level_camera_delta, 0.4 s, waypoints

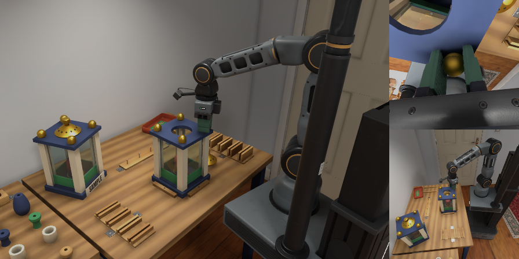R 45 518 978, -1 100 0, 23 0 97, 24. Base. Camera 1516, 1 48 88, 100 -2 0

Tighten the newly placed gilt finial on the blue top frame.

R500499500500501500515 B500500500
